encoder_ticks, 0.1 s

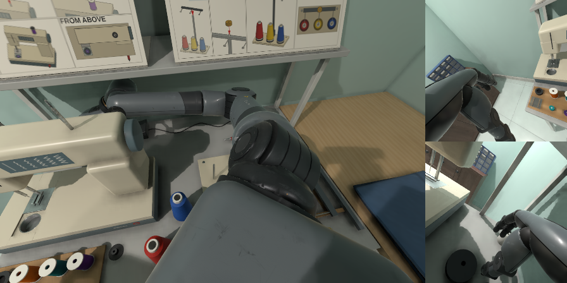R joints 33 62 -35 106 68 -44 7, 646 -198 59, 16 20 -97, 80 54 25, 69, tips 17 4 124, 27 90 125, 6 89 125, -13 40 67. L joints -9 83 58 127 -87 99 -145, 360 299 319, 6 -4 -100, -100 -7 -5, 96, tips 17 13 122, 29 -106 123, 6 -107 125, -18 -107 121. Torso joints 535. Base. Head -60 50. Camera 89 -67 505, 32 -55 -77, -87 -50 0
2429,2753,1654,3251,2826,1549,2129,69,17,4,124,27,90,125,6,89,125,-13,40,67,1947,2997,2706,3493,1059,3176,398,96,17,13,122,29,-106,123,6,-107,125,-18,-107,121,535,0,0,2048,1366,2618

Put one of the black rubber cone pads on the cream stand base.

2433,2771,1663,3253,2947,1535,1977,69,17,4,124,27,90,125,6,89,125,-13,40,67,1947,2997,2706,3493,1059,3176,398,96,17,13,122,29,-106,123,6,-107,125,-18,-107,121,535,0,0,2048,1368,2618
